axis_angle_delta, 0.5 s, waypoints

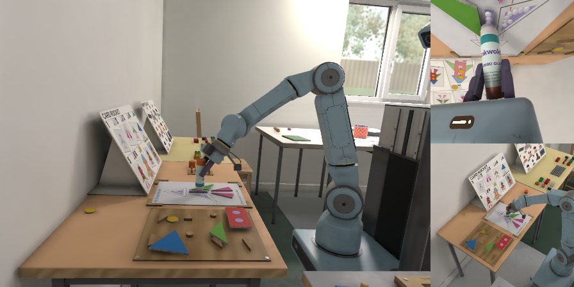R 547 -22 74, 55 15 -82, -35 93 -6, 28. Base. Camera 571 870 349, -7 -98 -19, -100 6 6

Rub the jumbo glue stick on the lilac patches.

position: 2.3 0.0 -0.2; rotation: -0.32 -0.94 0.11 0.1; gripper: 0.0
base: 0.0 0.0 0.0
